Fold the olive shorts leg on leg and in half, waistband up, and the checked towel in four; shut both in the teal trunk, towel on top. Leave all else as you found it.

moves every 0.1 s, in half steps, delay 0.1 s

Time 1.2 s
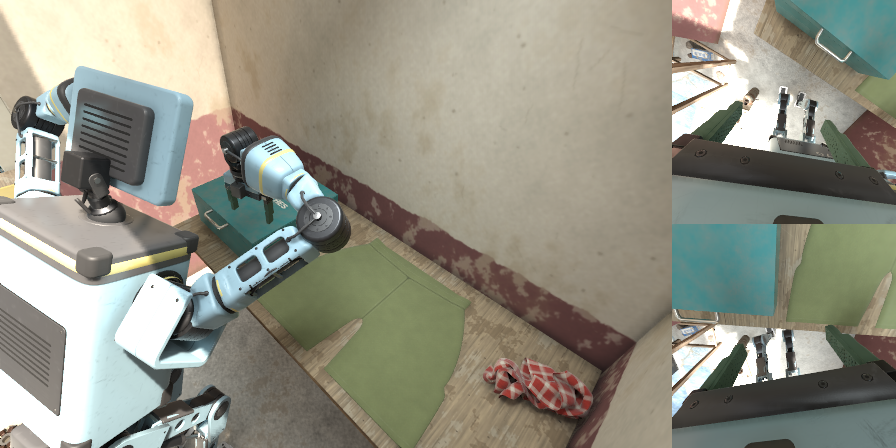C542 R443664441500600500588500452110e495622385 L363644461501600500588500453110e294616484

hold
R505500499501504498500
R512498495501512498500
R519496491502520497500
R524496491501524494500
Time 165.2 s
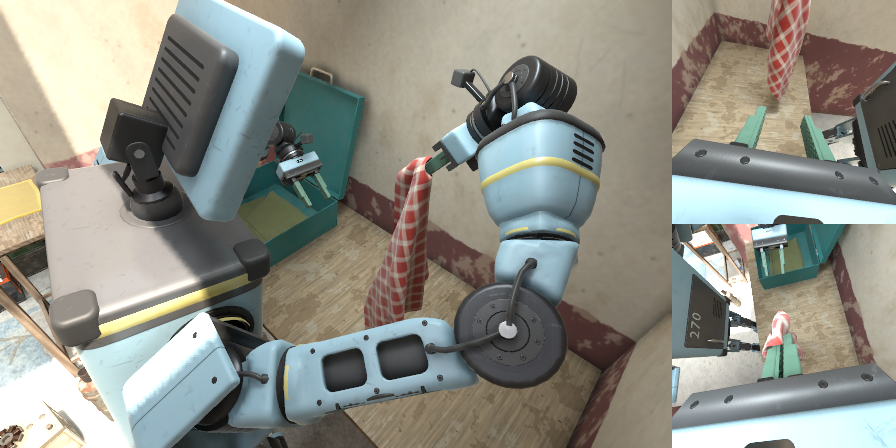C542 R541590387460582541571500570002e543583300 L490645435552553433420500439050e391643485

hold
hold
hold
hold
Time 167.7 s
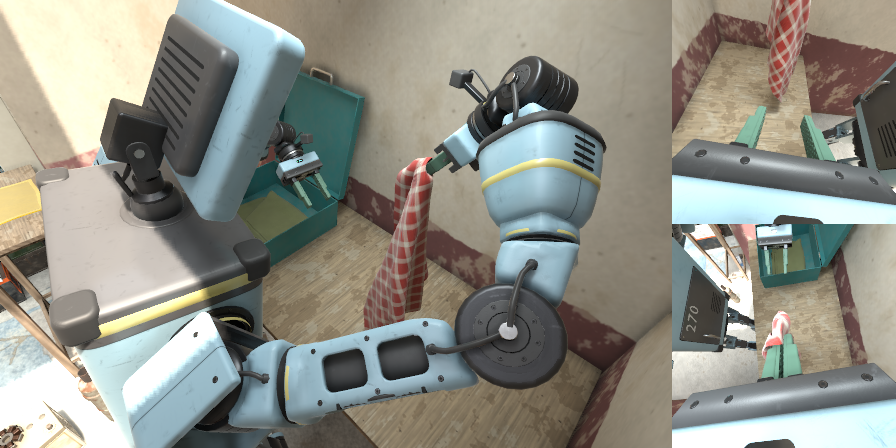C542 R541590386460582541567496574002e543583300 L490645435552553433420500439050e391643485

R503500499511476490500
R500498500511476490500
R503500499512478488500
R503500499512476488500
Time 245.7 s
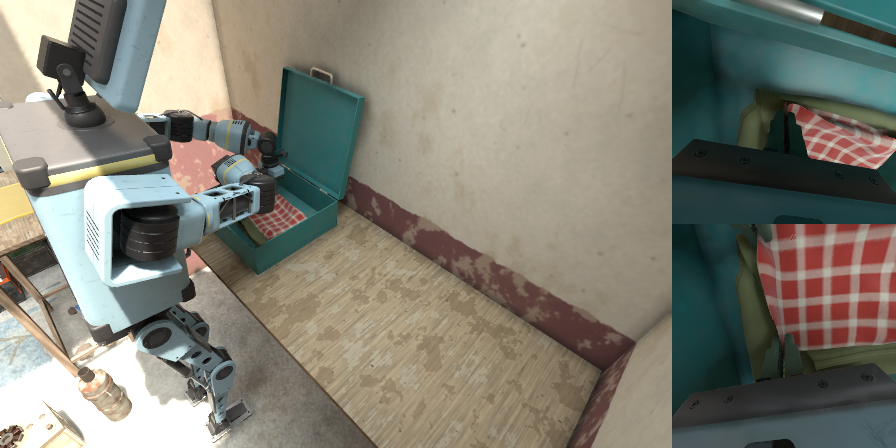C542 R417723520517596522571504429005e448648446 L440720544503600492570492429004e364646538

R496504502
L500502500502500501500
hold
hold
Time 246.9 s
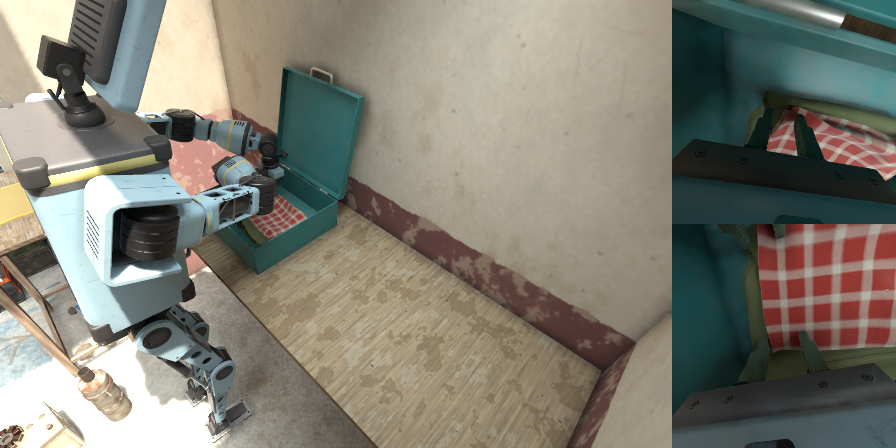C542 R415724522513596525572509431044e447649446 L438721547498600497570500429038e366645538

R493498508505498503500 L493498508506500506500
R493498508506498506500 L492498509508502507500
R492498509506498506500 L492498509508502507500
R489496510506498506500 L492496509508500507500
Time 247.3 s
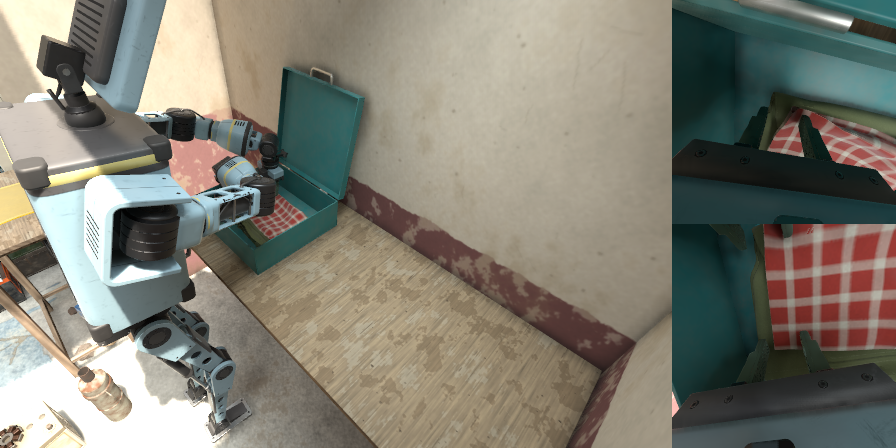C542 R413723524510595529572513432044e448650445 L436721548494600501570505429044e367645538

R489492510506498506500 L491494511508500507500
R493490508506498506500 L492490509508500507500
R497490505 L495488504504500505500
R498482503502500501500 L497480501
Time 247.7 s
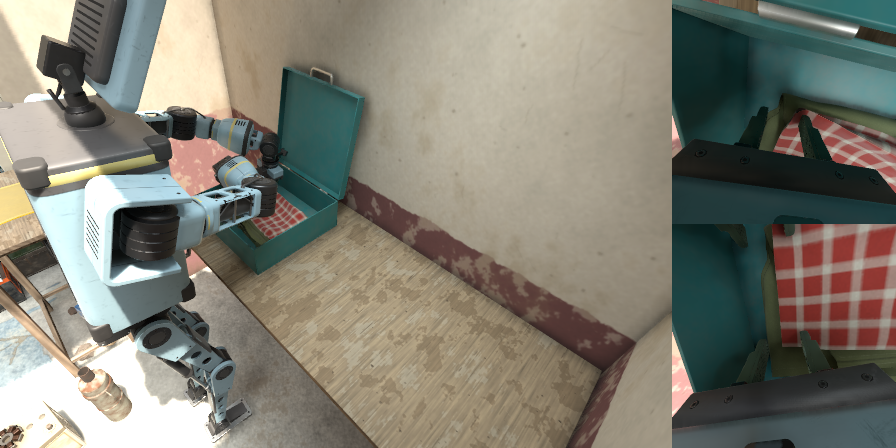C542 R411722526505594533573519434044e448650445 L434719550489599507569513429044e368643538

R497472501 L497470501
R498462499 L499460502
R499458497 L500454500
R500456496 L502454497
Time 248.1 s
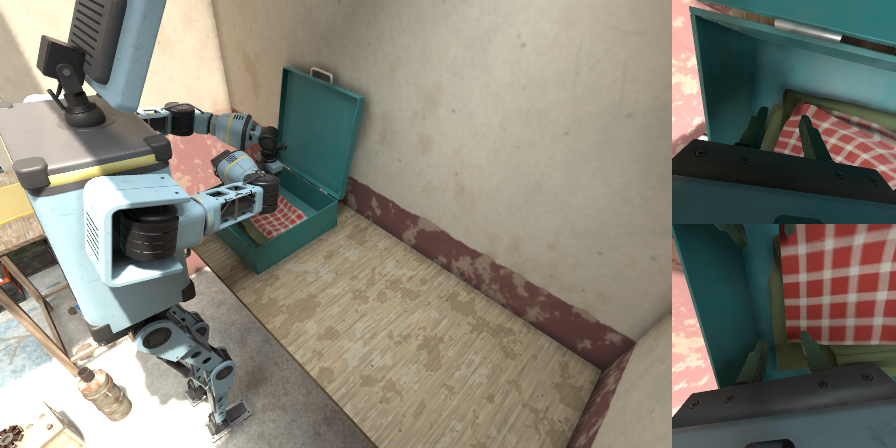C542 R411715526505594534573520434044e450647445 L434712550488599507569513429044e366640539

R503458495 L501454494e497472510
R506456490 L506456490499500497500
R508456486501500498500 L508456486498500496500
R513456482 L511456481497500494500
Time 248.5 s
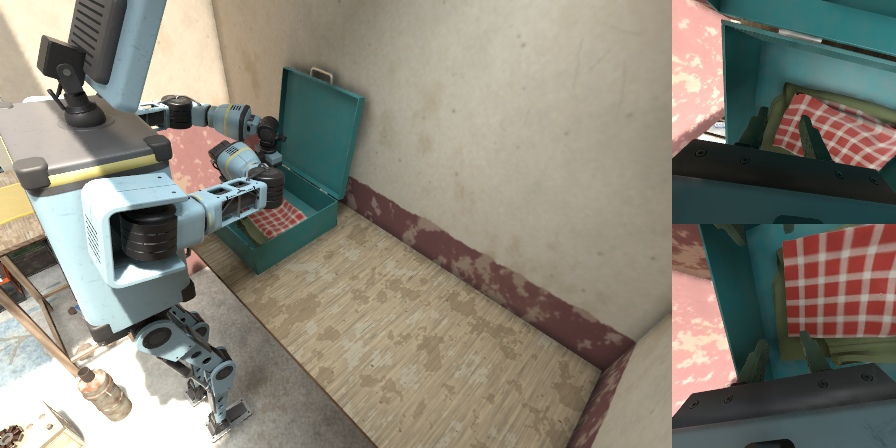C542 R412706525505594534572520434044e454642445 L435703549489599507569513429044e365635542

R515456479503500499500 L514454480495500492500
R516452477504500498500 L516454477493500491500
R514456476e526482483 L517456475493500491500
R509472485e516492489 L512472484497500494500
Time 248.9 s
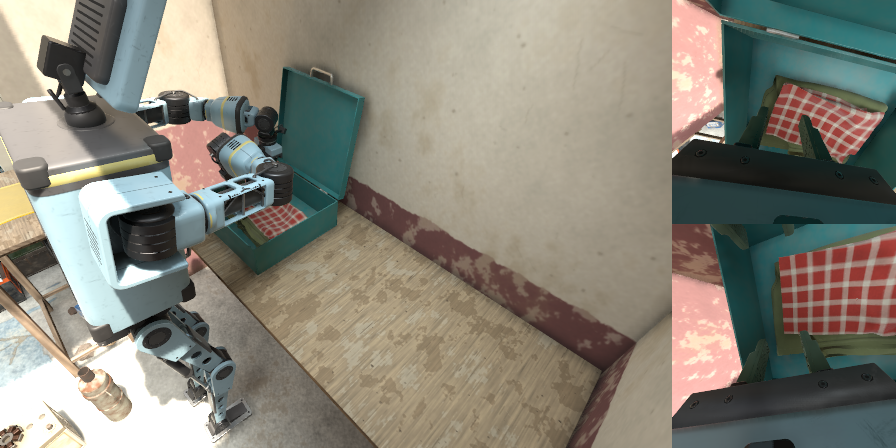C542 R415695520507593536573520435044e461637442 L438692544496600503570505428044e364632543

R503492495
hold
hold
L500498500
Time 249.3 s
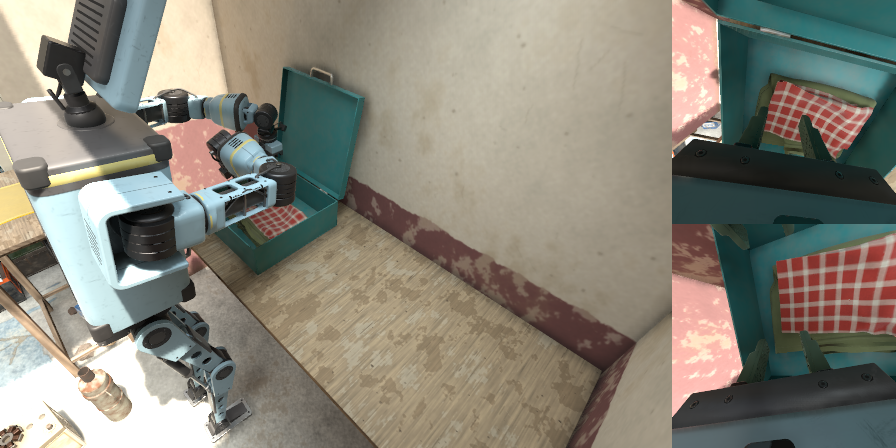C542 R416693518507593536573520435044e463636440 L439690542497600502570504428044e364630543

hold
R503500495498500499500 L501484498502506501500
R511502486497500498500 L503456495504516505500
R518502478495502497497 L506434490506524506497
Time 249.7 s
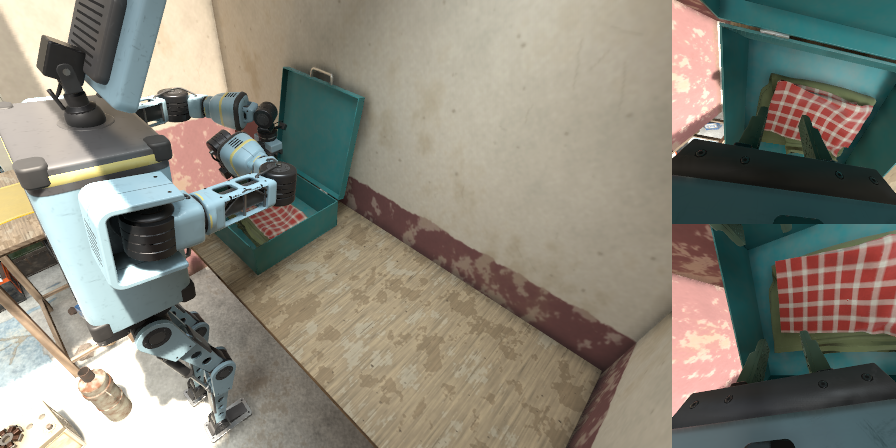C542 R416693517507593535573519434044e463636440 L439687542497600503567505426044e364630543

R519502476495502497497 L507428488509528505500e516454496
R519502479495502497500 L508430491510528506500
R518504478495502497500 L507432492510528506500
R518504478494502499500 L507434492510528506500
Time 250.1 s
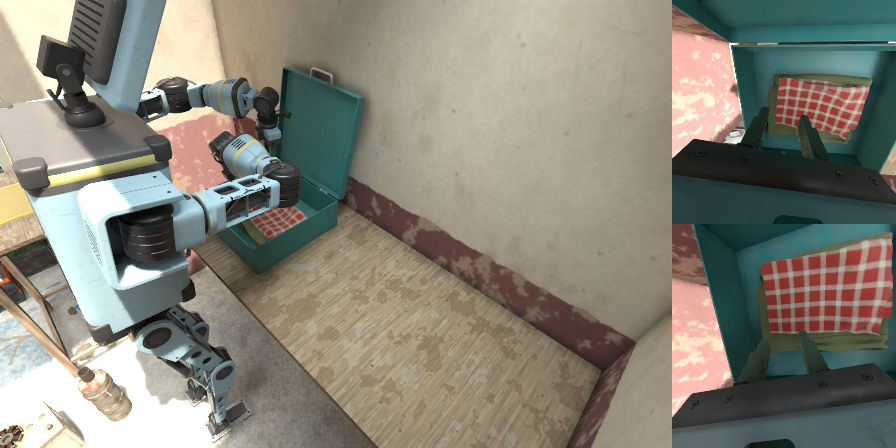C542 R421693513510594532572515433041e466635438 L441672540494599511550513414041e367621542

R517504480494502499500 L507434492510526506500
R517504480495500497500 L508434491513526505497
R517506480495500497500 L508436491513528505500
R516506481494502499497 L510436492514528504500e513454487
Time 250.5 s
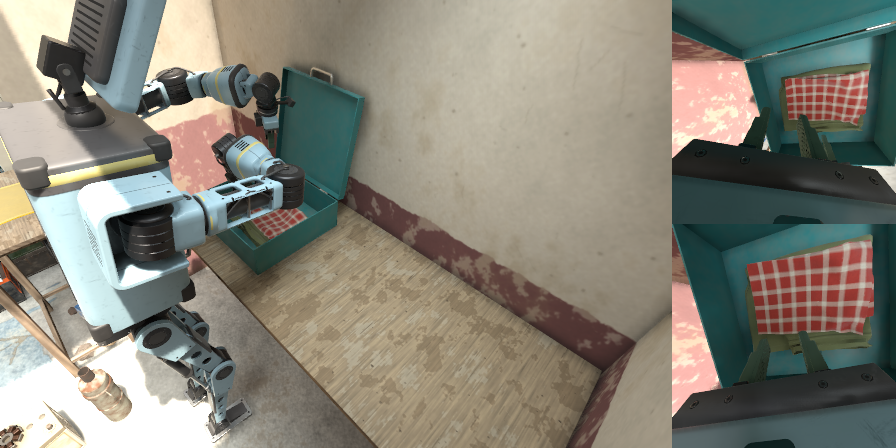C542 R425694508512595528572511432041e469634436 L442657538493597521531522407038e371613540

R514506480494502499500 L510436494517528503500e509450485
R516508481 L512434495519528504497e507446483
R516508481497502498500 L514432496520528502500e504436481
R513508482494502499500 L513444498518526501500e501442482
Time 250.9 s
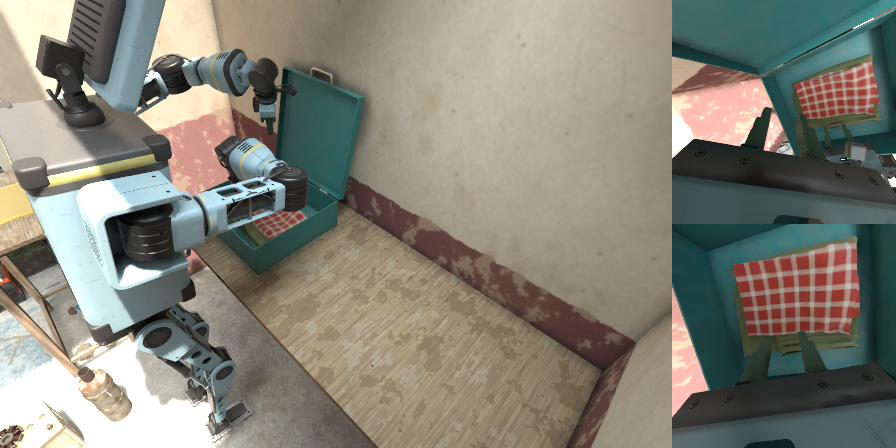C542 R428696504513596524571508430038e471634433 L444643537496594535510535407035e373602537

R509502489 L512452500514520499500e499458486
R507504492 L509464501512516500500
R507506492498500499500 L509468501512514500500
R507502492498500499500 L509466501513514498497
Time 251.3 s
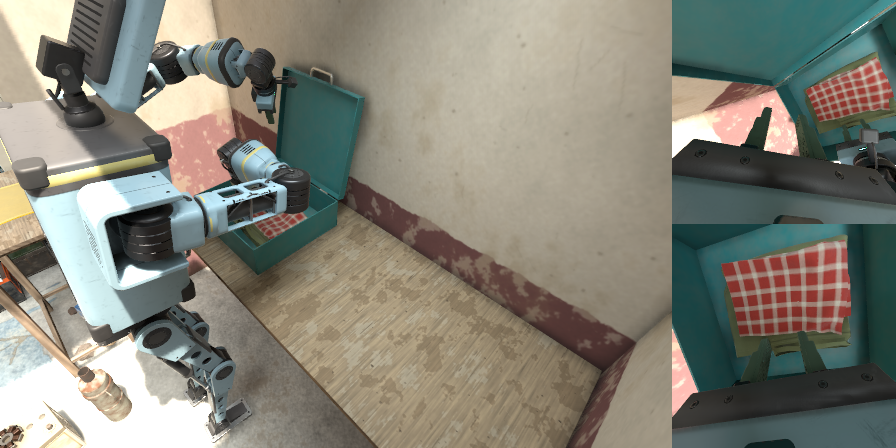C542 R430697501514597522571506430038e473635432 L447633536502589545496545411035e373592534

R508502491498500499500 L509466501513514498500
R508504491497502501497 L511468502513514498500
R507504492497502501500 L511468502513514498500
R508506491497500498500 L512464503514518496500
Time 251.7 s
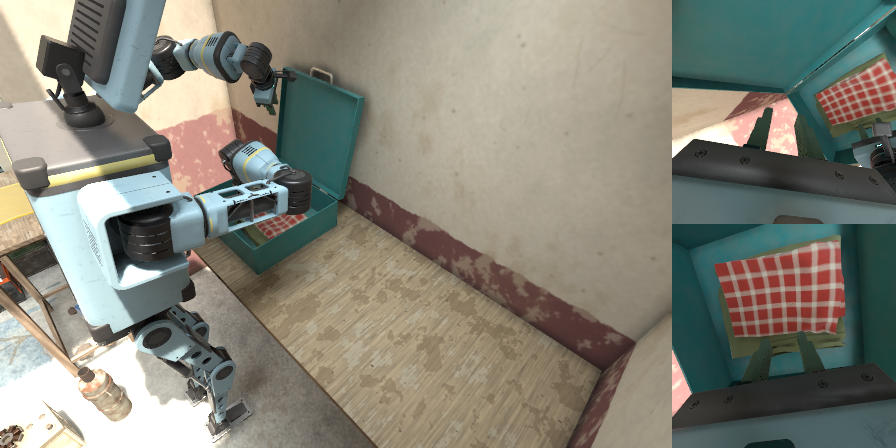C542 R431697500514597520571505429036e474635430 L449626537507585552488553416032e373588532

R510508487497500498500 L519452504519524495500
R513508487496500500500 L522446506520526493497
R512510484496500500500 L523448504520526493500
R512512484496502500500 L524454507519524491500e485476498
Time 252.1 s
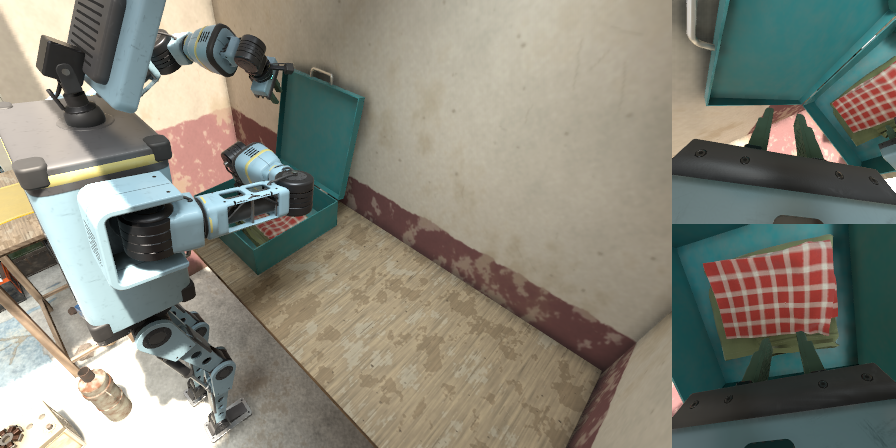C542 R434699497515597517571502429035e475635429 L453615538521576562475565428029e371584531

R514512485 L524460507518524492500
R514512485496500500497 L523464509516522493500
R511512486 L524468510514520492500
R512514488497502498500 L528470512512520491497
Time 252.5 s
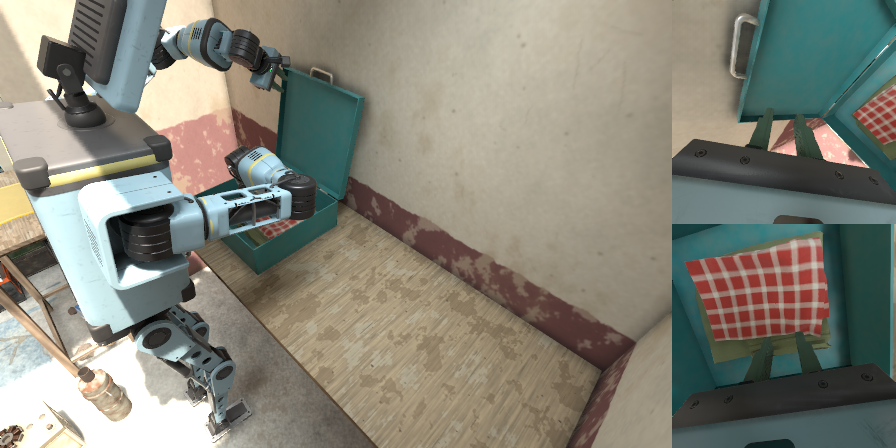C542 R437702493515598514570499429032e477636427 L458606539536566566468575443029e368580531

R512516488496502500500 L529472515512520491500
R512516488 L532474517511518490500
R511516486497500501500 L534478520510516492500
R511516486496500500500 L536480521510516492500
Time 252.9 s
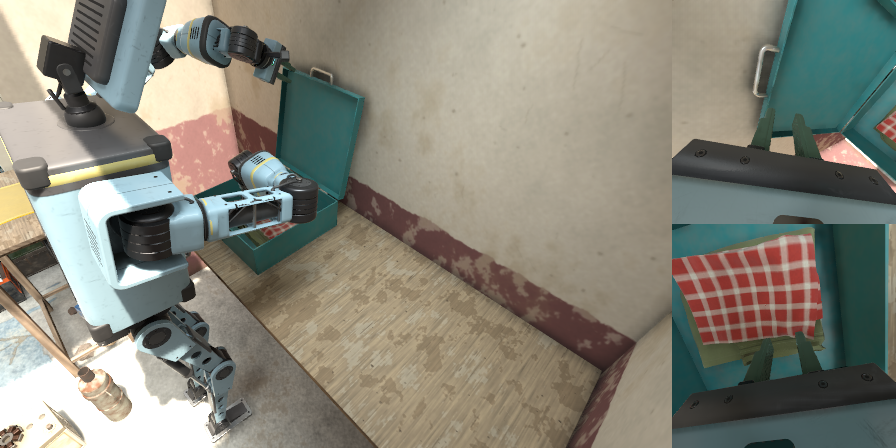C542 R439705491516598512570498428032e478637425 L465600543549557566466582454026e366580532

R512518488 L538482522510516492500
R511518490497500501497 L539486525510516492497
R509518489497500501500 L540490526507514492497
R507514492 L530492520506510494500
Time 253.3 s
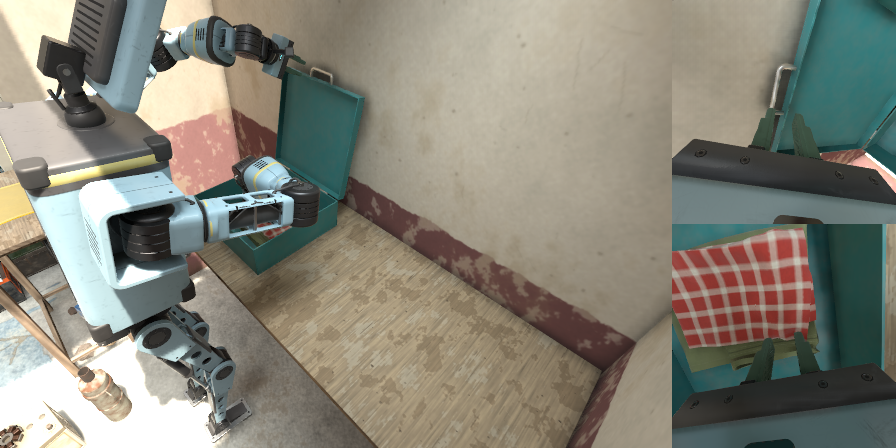C542 R442709488516598509570496428029e479638423 L473597548560549563466587465023e367583533

R502506497498500499500 L514496508
R501500498
hold
L500502500
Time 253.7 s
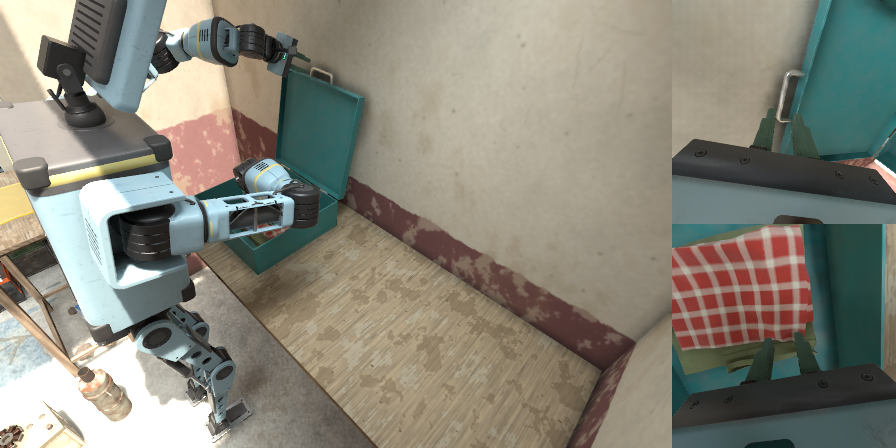C542 R442710487516598508570495428029e479639422 L476596550563547562466588467023e368584534

hold
hold
hold
R488510512495502497471
R477520523491502495500
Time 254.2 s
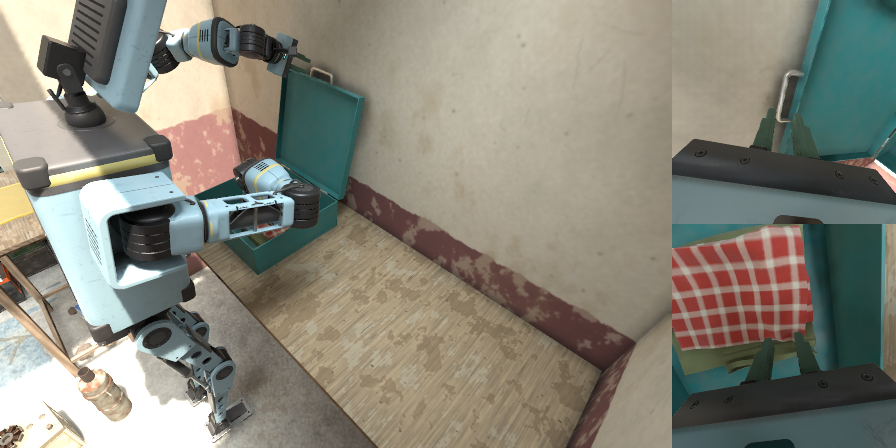C542 R442710487516598508570495428029e479639422 L476596551563547562466588467023e368584534

R471524525490502494500
R476524521490502494500
R481524517491502495500
R486522515491502495500
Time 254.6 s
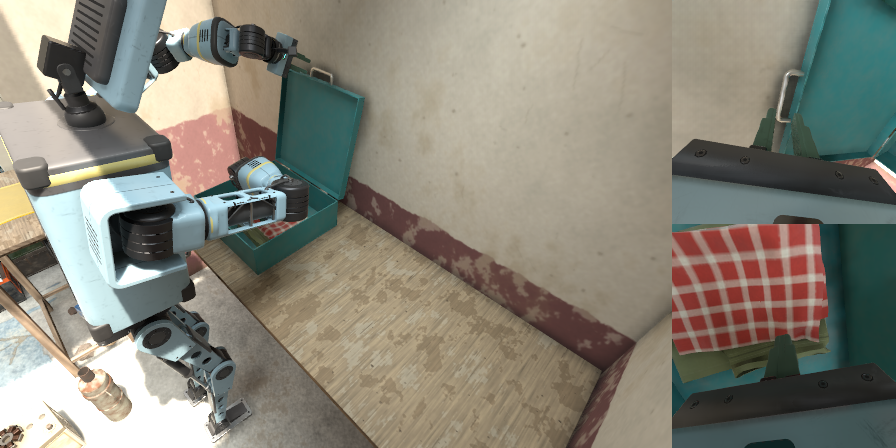C542 R437715492520598501568486428000e470642432 L476596551563547562466588467023e368584534

R489520510493502496500
R494520506493500496500
R498522503496500495500
R500522500496500495500
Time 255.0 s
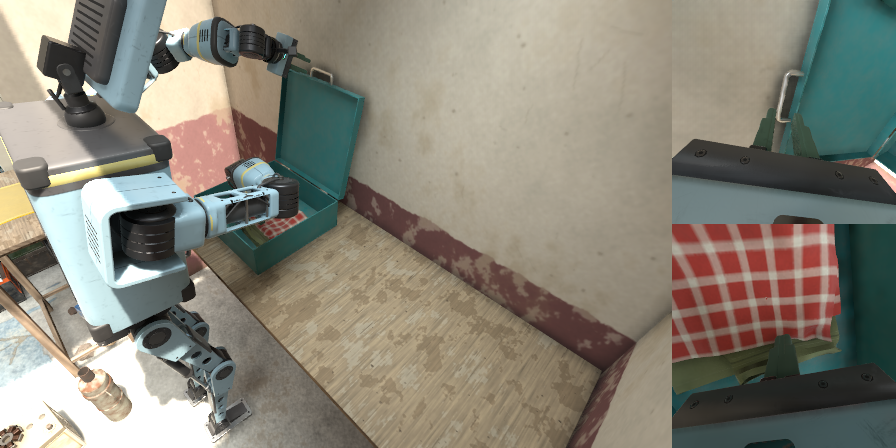C542 R435720494524597495567480428000e464644437 L476596550563547562466588467023e368584534

R502522497
R505522496497502498500
R508518495498502496500
R508512495498500496500
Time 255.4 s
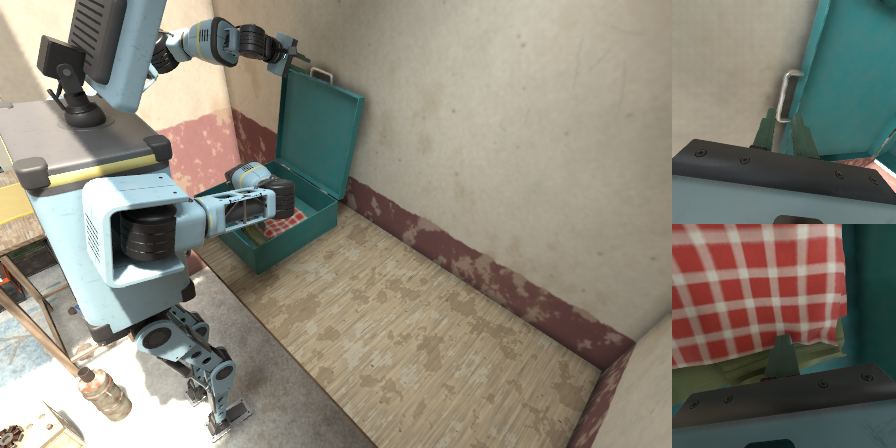C542 R435725494526596492566476428000e461646438 L476596550563547562466588467023e368584534

R510504492
R511500490
R514500488
R518500485498500499500
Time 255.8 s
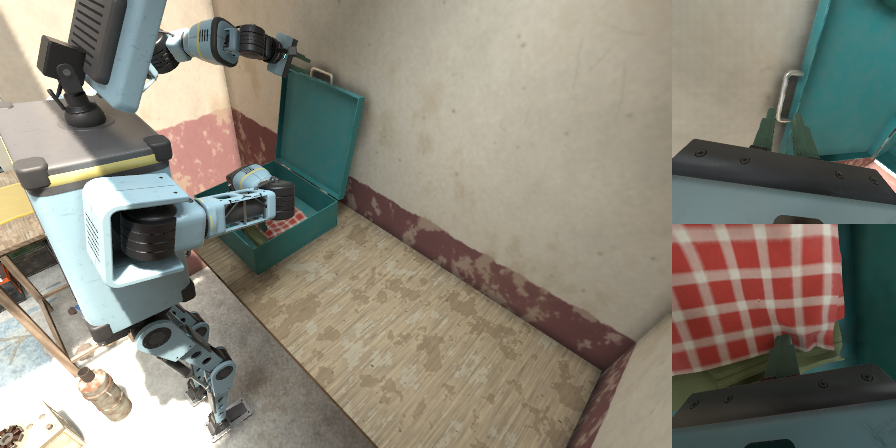C542 R437726493528596491565474429000e462647437 L476596551563547562466588467023e368584534

R519500483
R520500482
R520500482
R519500483498502499500
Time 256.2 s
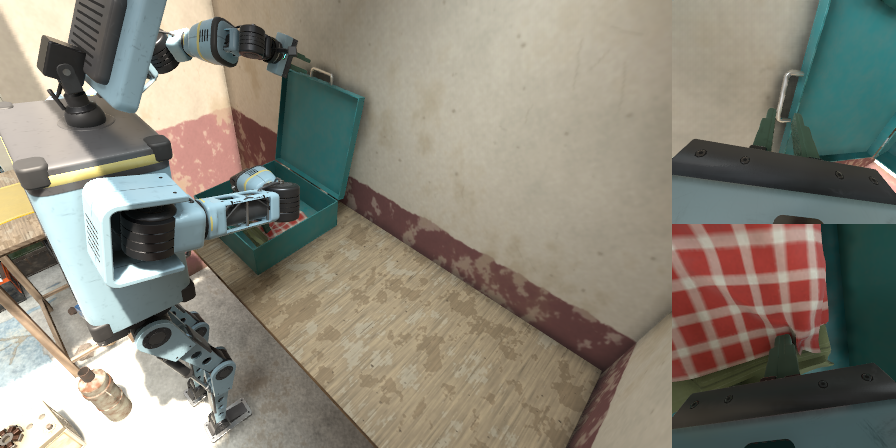C542 R441726489528595490565473429000e466646434 L476596551563547562466588467023e368584534

R518500485
R517500487498500499500
R518498490498500496500
R518496490498500496500
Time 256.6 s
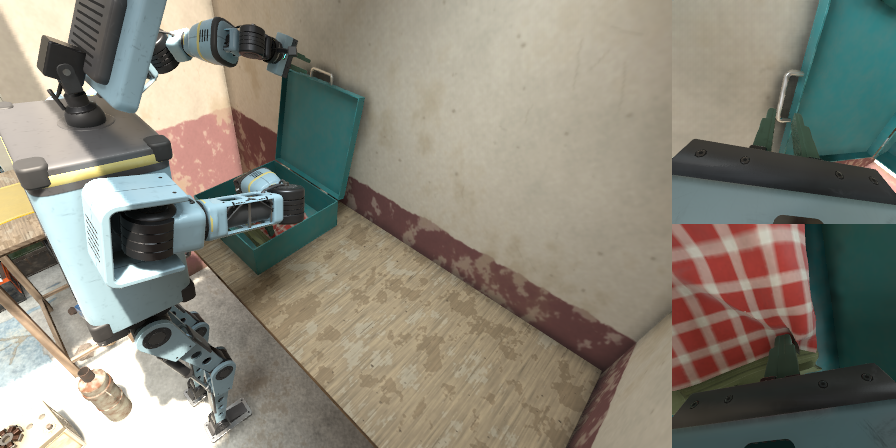C542 R445726485529595489564472429000e469645431 L476596551563547562466588467023e368584534

R518496490497500498500
R518496490
R516496489
R516496489
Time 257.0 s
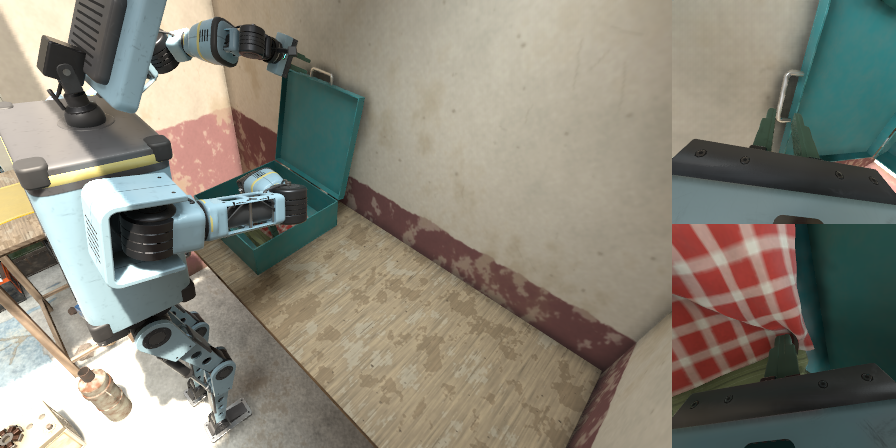C542 R449725483531594488564470429000e471644430 L476596551563547562466588467023e368584534

R516496489
R516494489
R512492491
R509490496
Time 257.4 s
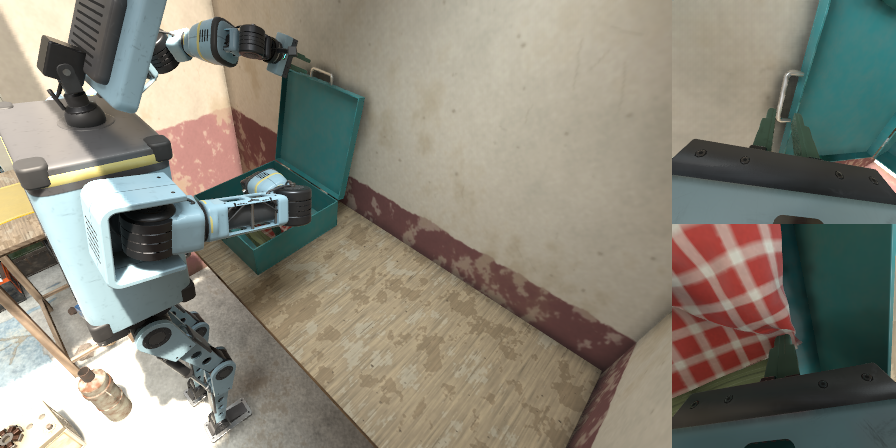C542 R453724481531594488564470429000e474643427 L476596550563547562466588467023e368584534

R503482499503500502500
R496472500507500504500e515492483
R488466500510498506500
R486464501513498510500
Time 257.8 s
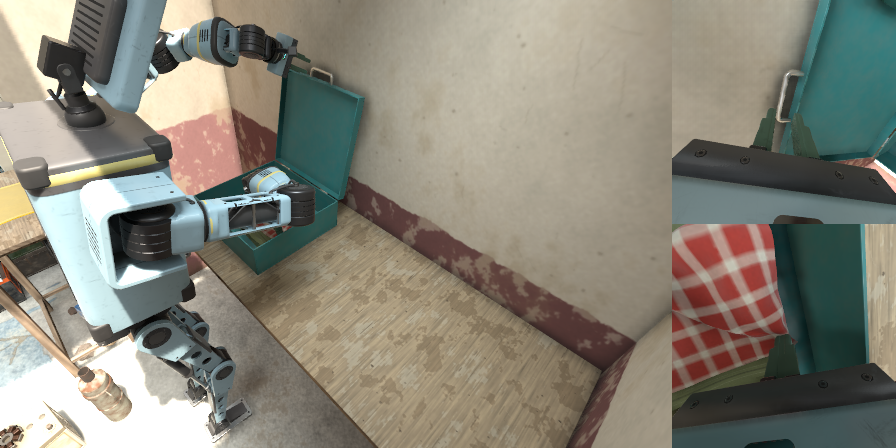C542 R454721480530595489564472429000e476641425 L476596551563547562466588467023e368584534

R485466502513498510500
R486468504512498507500
R484472504511498509500
R481472505511498509500
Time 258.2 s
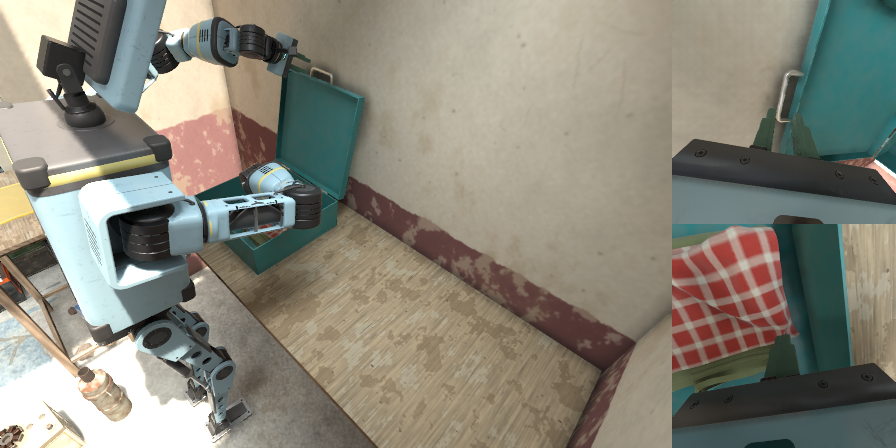C542 R450713481523597499567484428000e480638420 L476596550563547562466588467023e368584534

R478476506509498508500
R477478507509498508500
R485486505506498506500
hold
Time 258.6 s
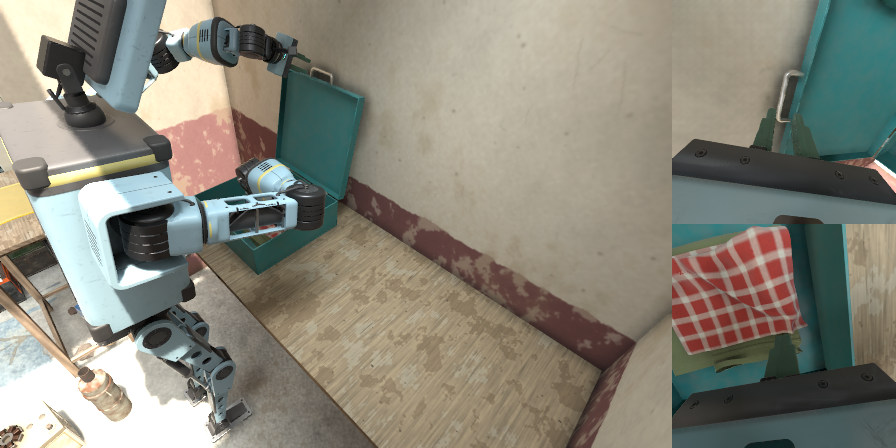C542 R446708482517598506569492428000e482637418 L476596550563547562466588467023e368584534

hold
R484510523502500504500
R468520546505498508500
R461524554505498508500
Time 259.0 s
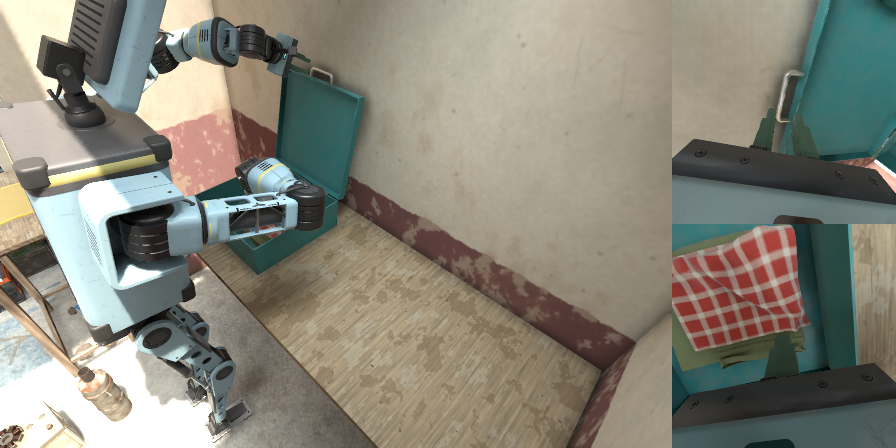C542 R444707484515599509569496428000e482637419 L476596550563547562466588467023e368584534

R466524550505498508500
R469522544507498509500
R470522538505500508500
R475522534504500505500
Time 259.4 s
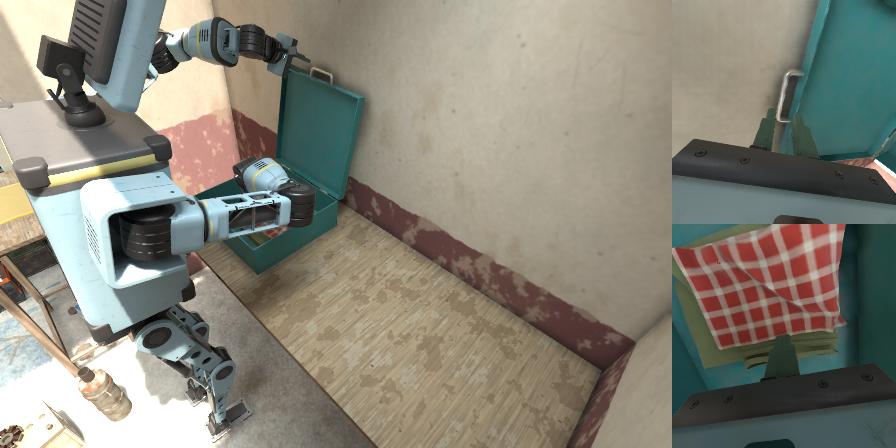C542 R436712495508599513571503429000e475642426 L476596551563547562466588467023e368584534

R477524531504498505500
R484522523504498505500
R489522519
R490524513502500501500
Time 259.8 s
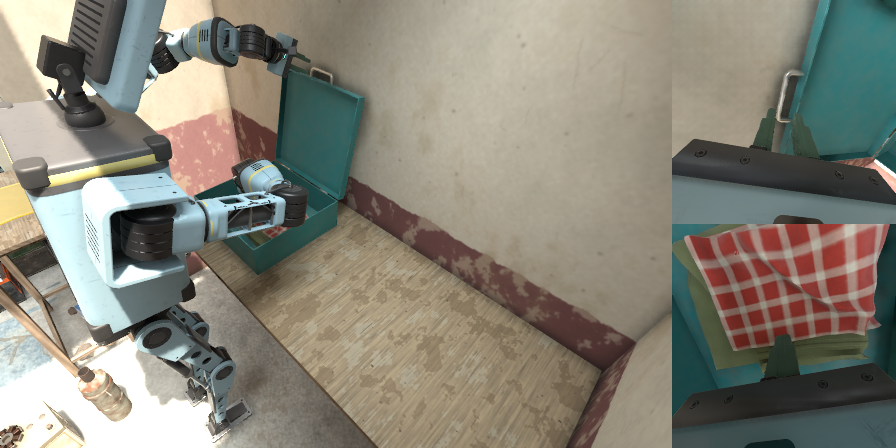C542 R431717501504599515571508430000e470645430 L476596551563547562466588467023e368584534

R493524508503500502500
R496524507
R497524505
R495520504
